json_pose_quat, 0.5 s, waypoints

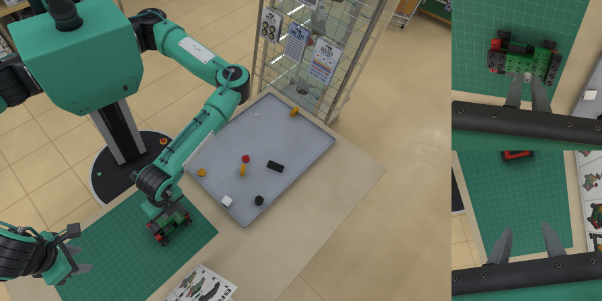R 643 -263 214, -3 26 -97, 99 14 1, 46. L 614 -20 115, -1 0 -100, -18 98 0, 15. Base. Camera 977 -63 963, -45 32 -84, 56 83 1
{"right": {"position": [0.643, -0.263, 0.214], "rotation": [0.095, -0.648, -0.751, -0.089], "gripper": 0.046}, "left": {"position": [0.614, -0.020, 0.115], "rotation": [0.005, 0.088, -0.996, -0.002], "gripper": 0.015}, "base": [0.000, 0.000, 0.000]}

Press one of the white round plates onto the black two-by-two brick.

{"right": {"position": [0.643, -0.263, 0.213]}, "left": {"position": [0.644, -0.079, 0.098], "rotation": [0.002, 0.078, -0.997, 0.000], "gripper": 0.000}}
